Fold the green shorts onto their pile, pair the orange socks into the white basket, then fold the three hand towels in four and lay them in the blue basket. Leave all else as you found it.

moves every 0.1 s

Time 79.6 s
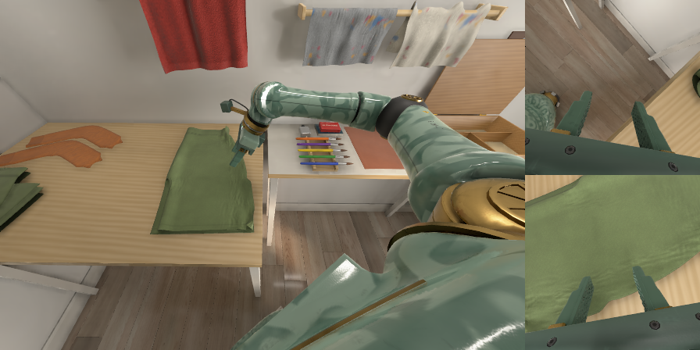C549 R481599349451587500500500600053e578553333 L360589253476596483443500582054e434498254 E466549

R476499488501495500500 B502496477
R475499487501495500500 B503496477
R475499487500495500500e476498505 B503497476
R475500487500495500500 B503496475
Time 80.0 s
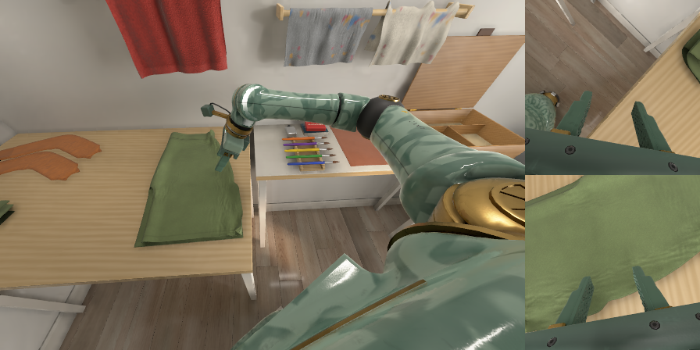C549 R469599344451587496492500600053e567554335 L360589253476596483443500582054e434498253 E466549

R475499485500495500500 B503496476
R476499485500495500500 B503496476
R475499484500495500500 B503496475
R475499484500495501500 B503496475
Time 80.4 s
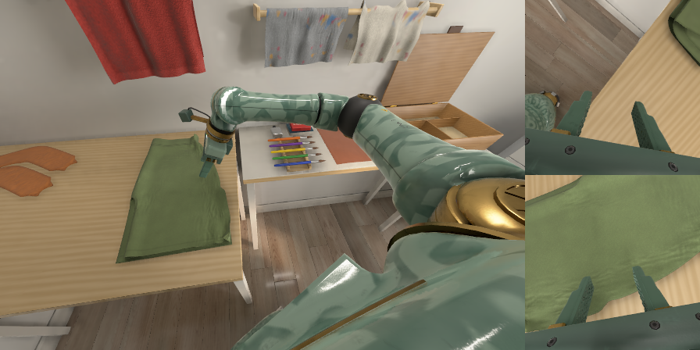C549 R458599337451587492484500599053e556554336 L360589253476596483443500582054e434498253 E466549

R476499484500495501500 B503496475
R476499482500495500500 B503496475
R476499482500495500500 B502496475
R477499482501495500500 B502496475
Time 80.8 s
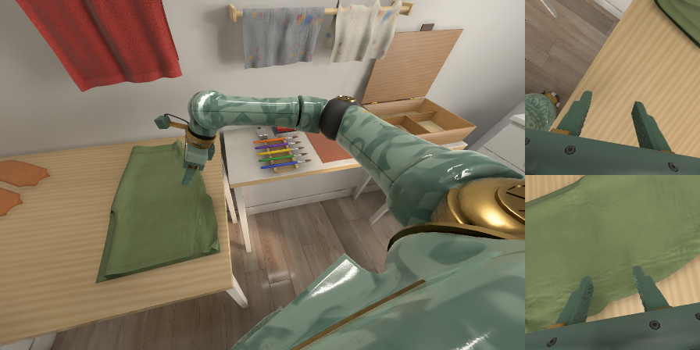C549 R447599330452587488476501597053e545555335 L360589253476596483443500582054e434498253 E466549

R478499481501495500500 B503496475
R478499482500496500500 B503496475
R478500482500495500500 B503496476
R479499481500495501500 B503496477
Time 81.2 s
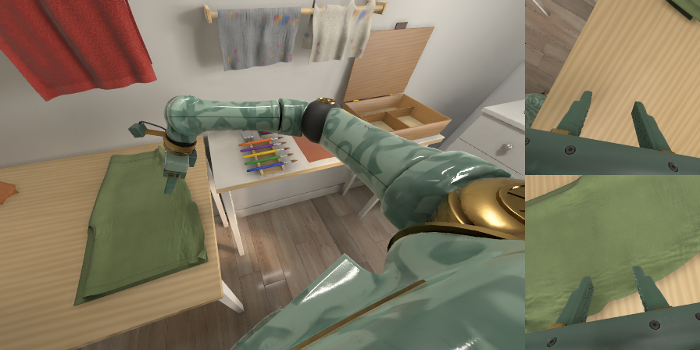C549 R437599322453587485469500595053e535555333 L360589253476596483443500582054e434498253 E466549

R480499480500495501500 B503496477
R480500481500496500500 B503496477
R481499481500496500500 B503496477
R482499481500496500500 B502496478
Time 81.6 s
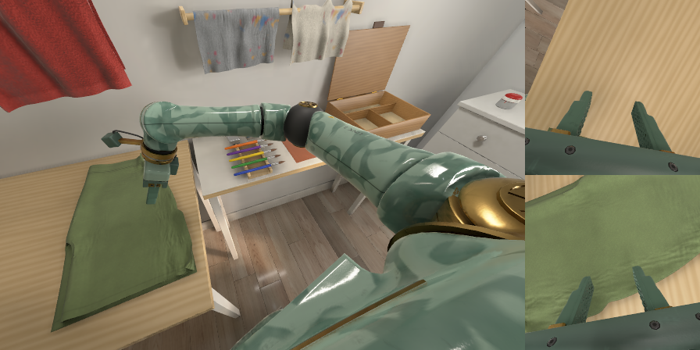C549 R428599314454587481463500593053e525556330 L360589253476596483443500582054e434498253 E466549

R483499481500496500500 B502496478
R484499482501496500500 B502497479
R485500483501496501500 B503497480
R486500482500496501500 B503497481
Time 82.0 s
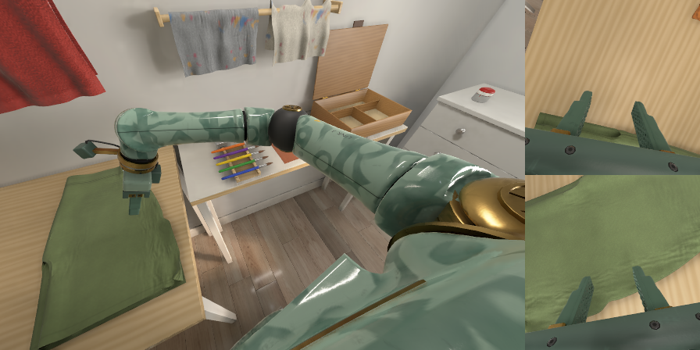C549 R421599307455587479457500590053e517556326 L360589253476596483443500582054e434498253 E466549

R487499483500496500500 B502497482
R487499483500496500500 B502497482
R488499483500497500500 B502497483
R489500485500497500500 B502497484
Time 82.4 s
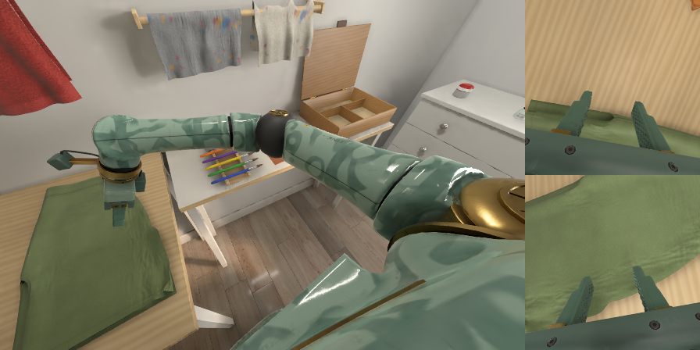C549 R415599299457587476452500588053e510556321 L360589253476596483443500582054e434498253 E466549

R489499486500497500500 B502498485
R490499486500497500500 B501498486
R491499486500497500500 B501498486
R493499488500498501500 B501498487
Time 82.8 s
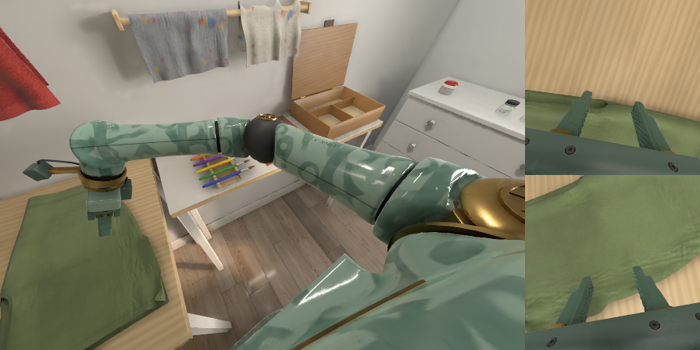C549 R411599293458587474448500585053e505555317 L360589253476596483443500582054e434498253 E466549

R493499489500498501500 B502498489
R493500490500498500500 B502498490
R494500491500498500500 B501498491
R496499492 B501499492
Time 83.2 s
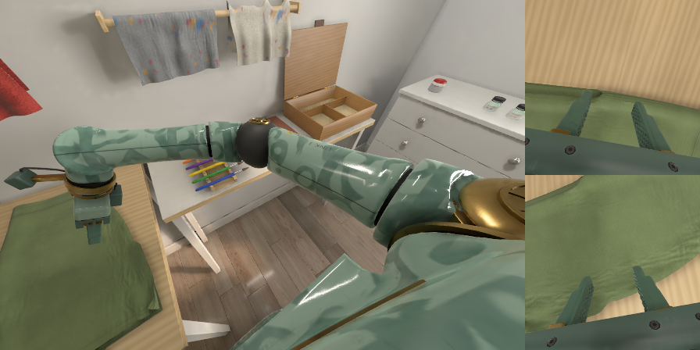C549 R408599289458587473445500584053e502556314 L360589253476596483443500582054e434498253 E466549

R497499492500499500500 B501499493
R496499494 B500499494
R497500495500499500500 B500499496
R499499496 B501500497
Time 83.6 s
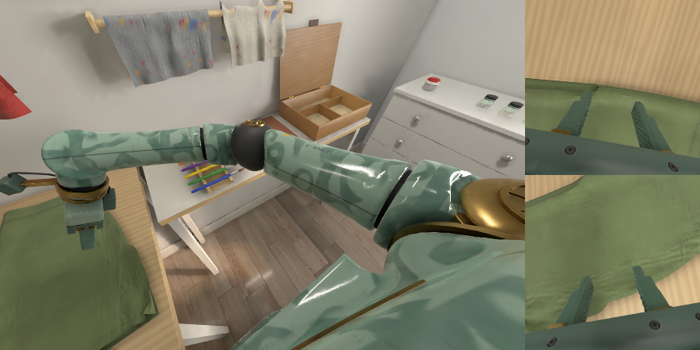C549 R406599287459587472444500583053e500555312 L360589253476596483443500582054e434498253 E466549

R499499498500499500500 B501500498
R499500499
hold
hold
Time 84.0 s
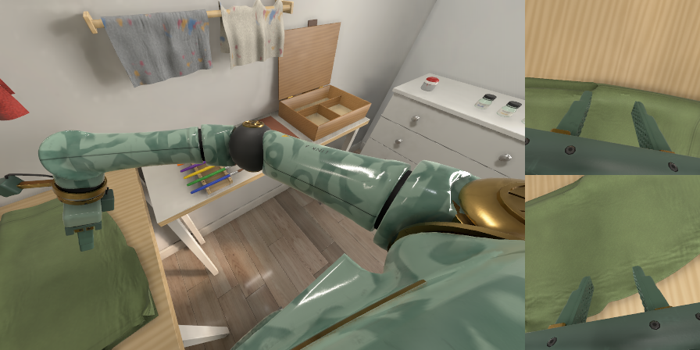C549 R406599286459587471443500582053e499555311 L360589253476596483443500582054e434498253 E466549

hold
hold
E504500
E520498
E548496
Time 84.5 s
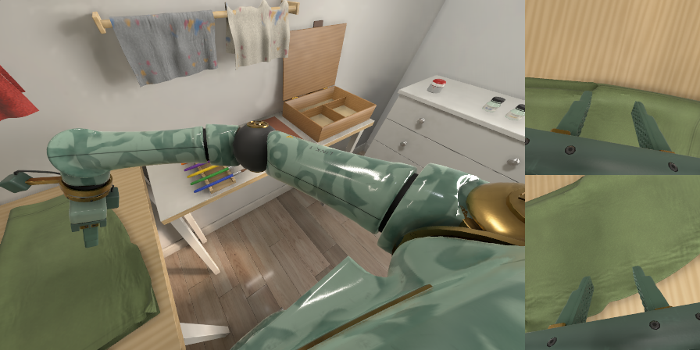C549 R408599290458587473447500585053e503556312 L361589260475596484447500585054e435498256 E468548

E581493
E612491
E635489
E647488
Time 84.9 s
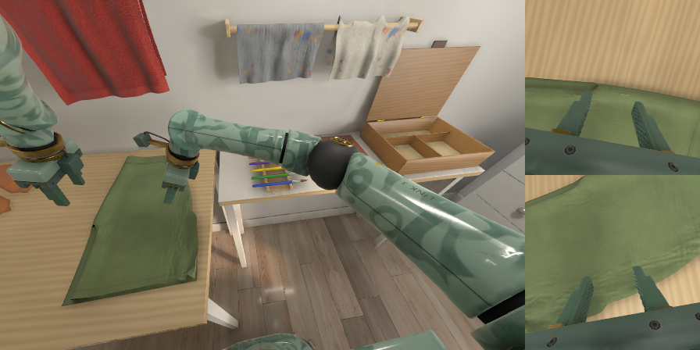C547 R448600327450587496492500600053e542556302 L392590321471596497492500600054e456499284 E495546

E647488
E635489
E612491
E580493
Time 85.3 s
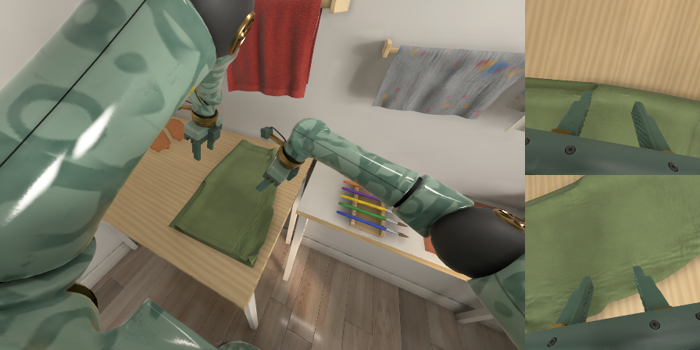C544 R510601340456587523547500588053e576557269 L460591366474596513547500589054e494500300 E528544

E546496
hold
hold
hold
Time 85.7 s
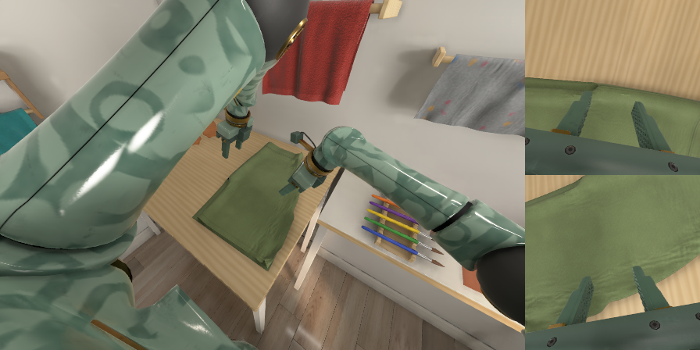C543 R523601339459587528556500583053e580558261 L476591370475596516556500583054e502500300 E534543

hold
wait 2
R500501500 L501502500
R501503501 L503504500
R501505501 L505507500
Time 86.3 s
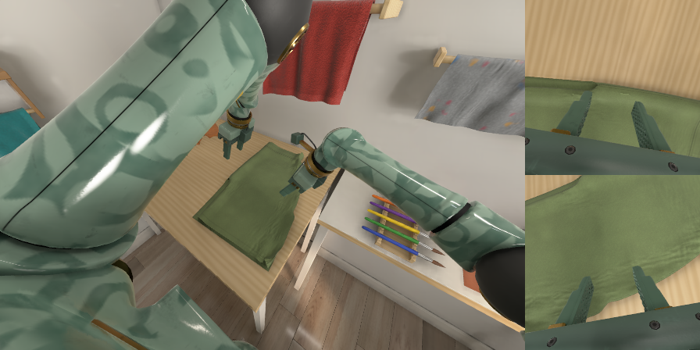C543 R523603339459587528556500583053e580558261 L477593370475596516556500583054e502501301 E534543

R502506501 L506510500
R502508502 L507513500500501500500
R502510503500501500503 L508516501
R502511502 L508518501
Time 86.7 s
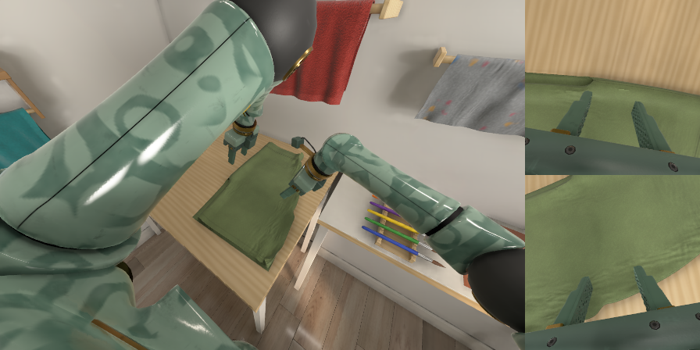C543 R524607340459587528557501582056e579560261 L480599371475596516557501582054e504505302 E534543

R503512502 L508519501
R502512502 L506519500e502510505
R501512501 L505519500501501500500
R501512500500501499500 L503520500
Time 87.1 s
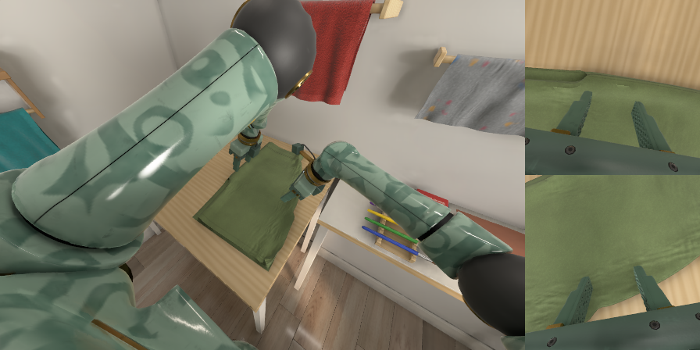C543 R525612341459587528557501582056e578563260 L482608371475595517557500582054e506511304 E534543

R501512499 L501520499
R500512500 L500518499
R500511500 L500517499
R500509499 L500515500
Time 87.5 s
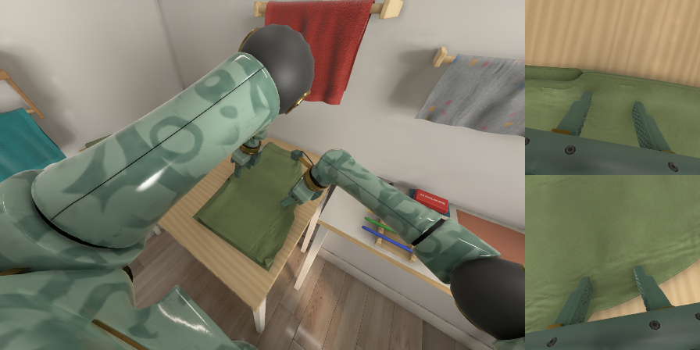C543 R525617341460587528558500582056e577566260 L482615371475595517557500582054e507516306 E534543

R499507499 L500513500
R499505500 L500509499500500499500e497503505
R499504500500500500497 L500506499e496501505
R500502499500500500496
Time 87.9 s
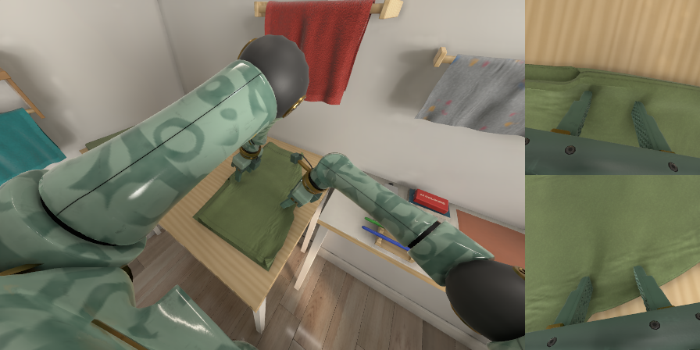C543 R525620341460587528558500582056e576567260 L483620371476596517557500582054e506518308 E534543

R500500499501500500509
hold
R500501500500500500490
hold
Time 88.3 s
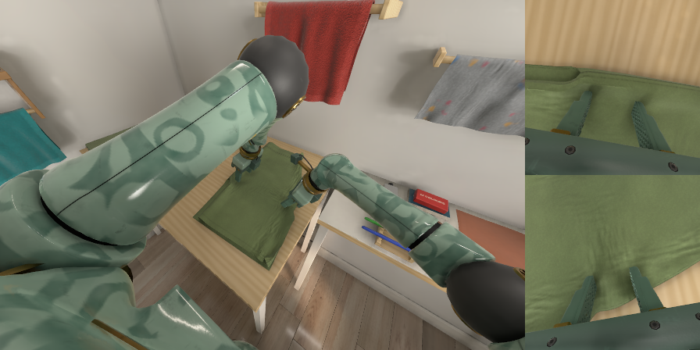C543 R525620341459587529558500582046e576567260 L483620371476595517558500582054e506518309 E534543

R500500500500500500510 L500501500
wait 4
R500501500
R500502500 L500502499
R500503500 L500503499
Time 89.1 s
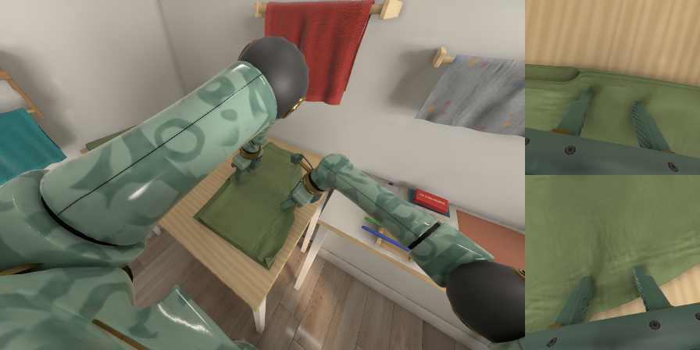C543 R525620341459587529558500582056e576568260 L483620371476595517558500582054e506519309 E534543

L500503500
R500503500
hold
hold
R500503500500500499494 L500503499500500500496
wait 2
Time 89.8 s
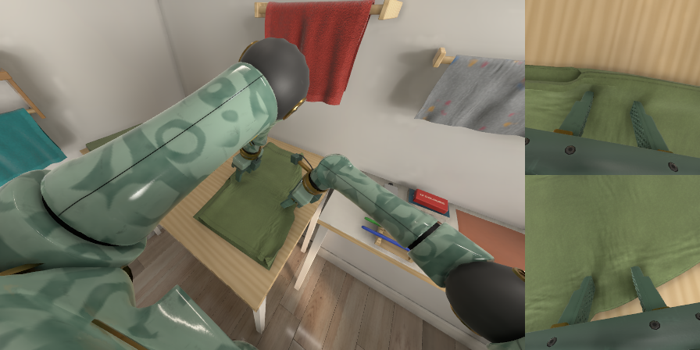C543 R525620341459587529558500582050e576568260 L483620371476595518558500582051e506519309 E534543

L500503500499500500497
hold
hold
R500503500500500499494 L499503500500500500495
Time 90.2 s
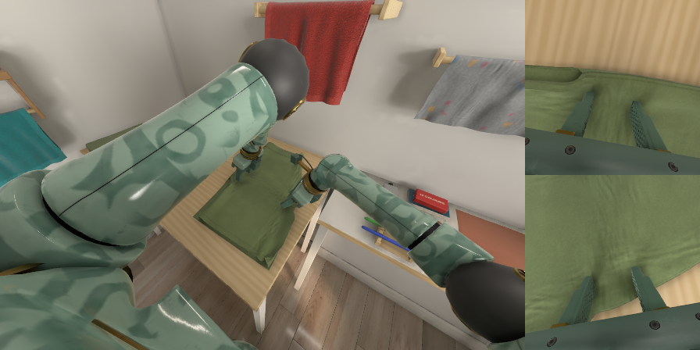C543 R525620341459587529558500582050e576568260 L483620371475595517558500582048e506519309 E534543

hold
hold
hold
R501503501500500500493 L500503500500500500494
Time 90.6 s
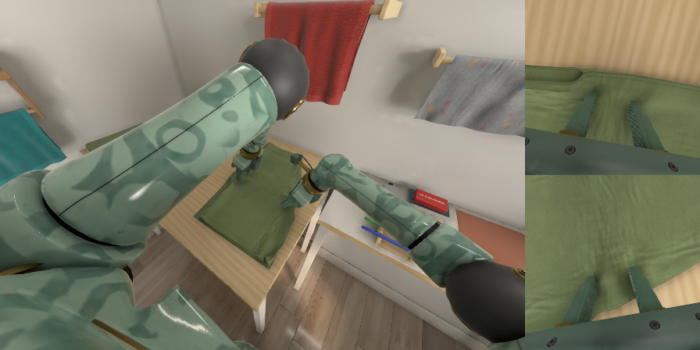C543 R524620341459587529558500582038e576568260 L483620371475595517558500582038e506519309 E534543

hold
L499504500500500500497
R501503500500500499493 L499504500500500500493
hold
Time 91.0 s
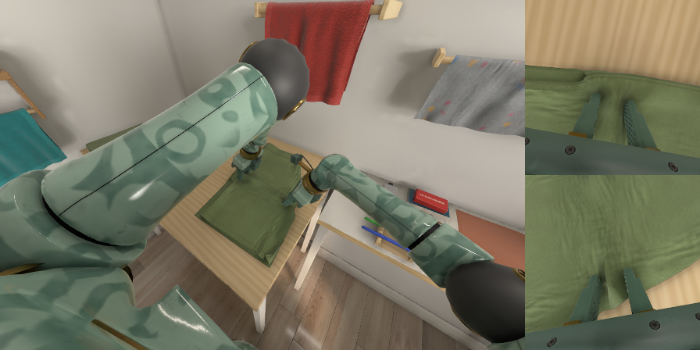C543 R525620341459586529558500582032e576568260 L483620371475595517558500582032e506519309 E534543

hold
R501504501500500499493 L500504500500500500493
hold
R500504500500500499493 L500504500500500500492
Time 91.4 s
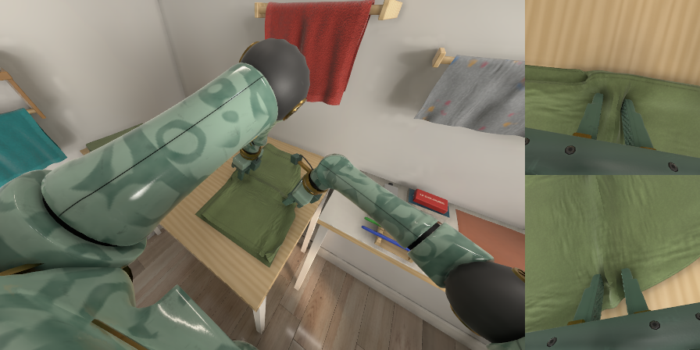C543 R525620341459586529558500582020e576568260 L483620371475595518558500582020e507519309 E534543

hold
R500504500499500500492 L499504501499500500492
hold
R500504500499500499494 L499504501500500500494
